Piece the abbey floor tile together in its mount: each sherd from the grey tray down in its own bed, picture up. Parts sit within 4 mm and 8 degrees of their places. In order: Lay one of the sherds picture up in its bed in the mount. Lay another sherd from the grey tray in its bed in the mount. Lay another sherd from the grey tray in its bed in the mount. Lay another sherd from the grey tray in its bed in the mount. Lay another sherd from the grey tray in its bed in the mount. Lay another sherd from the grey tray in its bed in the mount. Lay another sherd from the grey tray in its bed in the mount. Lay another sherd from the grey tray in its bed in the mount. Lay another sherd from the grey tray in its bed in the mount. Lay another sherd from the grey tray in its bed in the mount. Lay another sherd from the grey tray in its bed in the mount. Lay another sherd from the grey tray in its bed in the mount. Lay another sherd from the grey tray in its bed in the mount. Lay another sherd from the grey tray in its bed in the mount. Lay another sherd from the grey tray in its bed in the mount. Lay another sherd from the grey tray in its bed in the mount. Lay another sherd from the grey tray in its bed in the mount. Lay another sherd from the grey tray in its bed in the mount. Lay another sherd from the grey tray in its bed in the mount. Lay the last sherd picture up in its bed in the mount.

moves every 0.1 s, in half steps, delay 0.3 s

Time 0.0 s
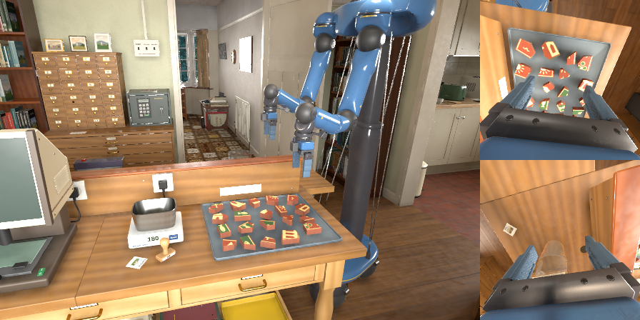C519 R540598619500600500519500402094e596564670 L560605514500600500519500402094e618565567

hold
R501500502498500501500 L503500505
R503500505496500505500 L508500514
R511502528495496507500 L524500539500508500500
R524506560495490507500 L544500570500518500500
R537510587497484506500 L560500595500528500500
R545510601499476503500 L567500607498536501500
R548512606501472502500 L570502612498540501500
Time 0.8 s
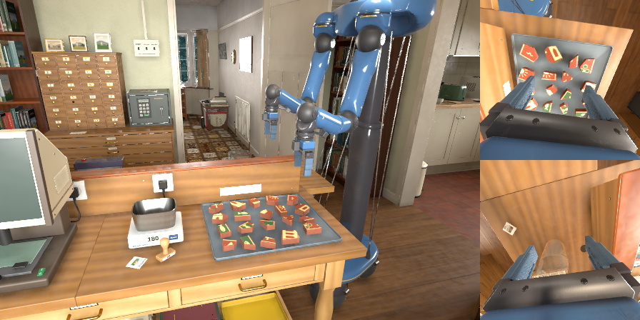C519 R541598623496600497521498402094e599565673 L564606520500600500514500401094e621566570

R547512604504470503500 L569504610500540500500
R546514603505470502500 L568504609502540499500
R546514603506470499500 L567504607503540498500
R547512604505470497500 L562504598503532498500
R545512605507470496500 L553504583502522499500
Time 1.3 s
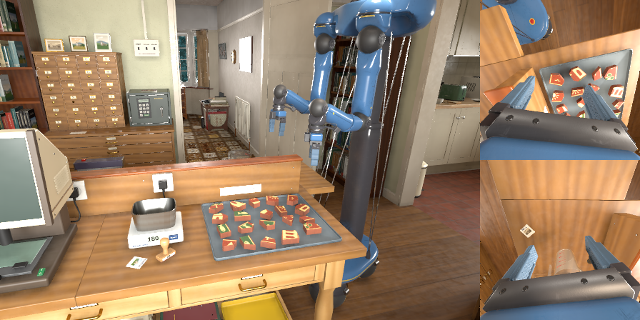C519 R555602653494600496546499411094e622571695 L584606553499600499476499403094e650571593

R547514604506470494500 L537502557500512500500
R547514604505472493500 L520502532
R541512594504478495500 L507502512
R532510578503486498500 L499502503502500499500
R521508555503492498500
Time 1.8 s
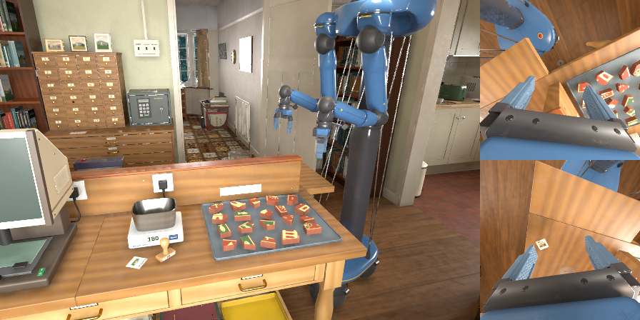C519 R567605679498600498568500426094e639569700 L596606571500600499458499409094e668567599

R510506531
R503502514
R501500506
hold
hold
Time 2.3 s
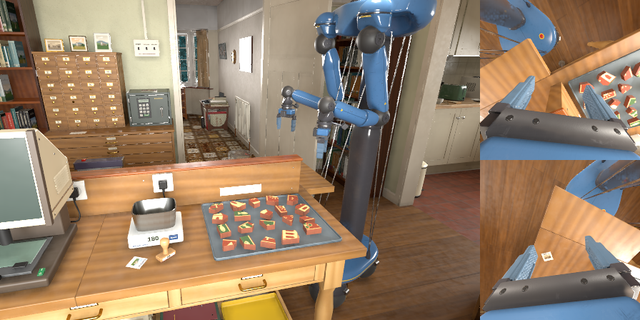C519 R574607695500600500574500433094e651566694 L597607572500600500459500409094e670566599

hold
B500501500
B499504499
B497507497
B495511495
B494515494
B493518493
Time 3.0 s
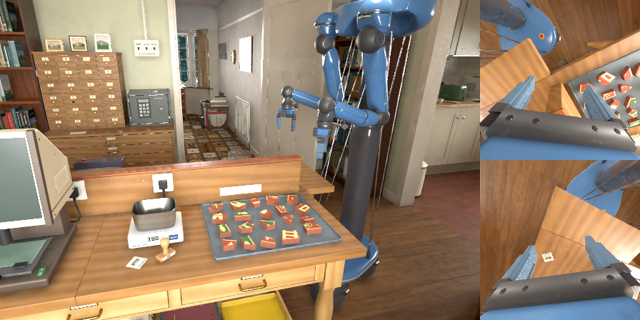C519 R574607695500600500574500433094e652566693 L597607572500600500458500409094e671566597

B491521492
B490525490
B489528489
B488530488
B487533487
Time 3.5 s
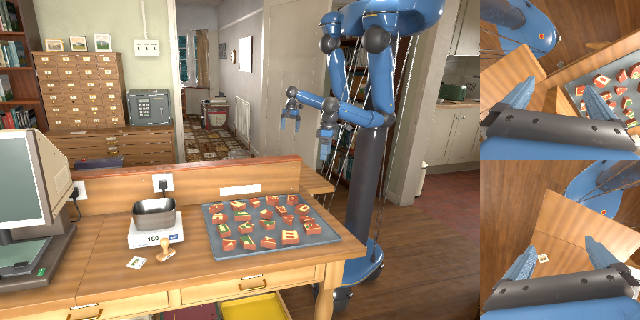C519 R580607689500600500573500431094e658566686 L600607565500600500456500410094e674566590

B486536486
B485538485
R501500497 B484540484
B484542483
B483544483
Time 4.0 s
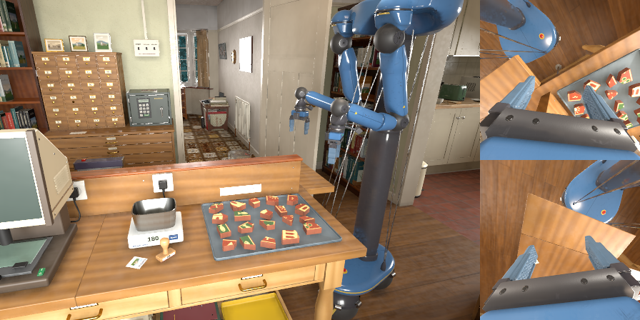C519 R592607676500600500569500428094e669566670 L606607552500600500452500412094e681566573

B483545482
B482546482
B482547481
B481547481
B481548481
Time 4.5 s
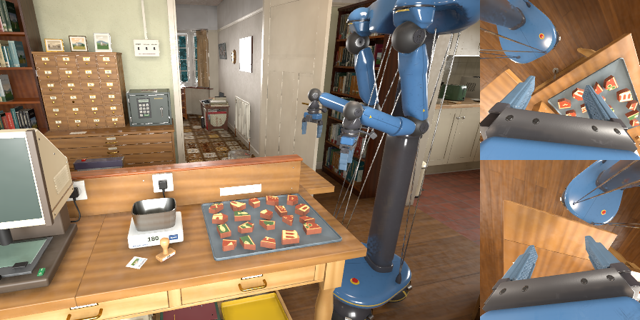C519 R609607656500600500564500423094e687566642 L614607531500600500446500416094e691566544

B481548482
B482548481
B482547481
B482546482
B482544483
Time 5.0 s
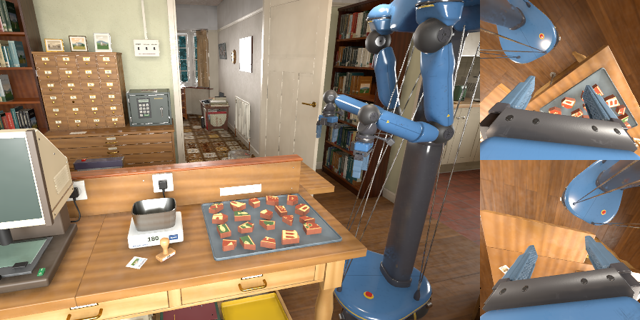C519 R623607637500600500559500419094e699566620 L620607512500600500440500420094e697566523

B483544483
B484542483
B485540484
B485538485
B486536486
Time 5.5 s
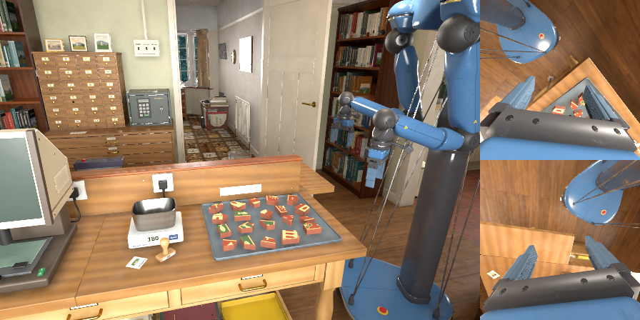C519 R636607616500600500553500415094e711566594 L624607491500600500435500424094e702566497

B487533487
B488530488
B489527489
B490524490
B491521491
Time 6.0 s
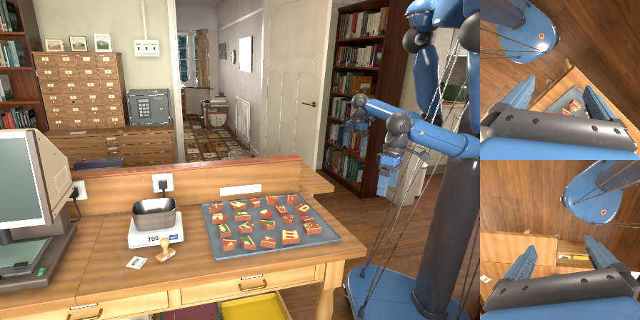C519 R647607596500600500548500412094e720566568 L627607473500600500430500428094e705566472

B493518493
B494515495
B496511496
B497507497
hold
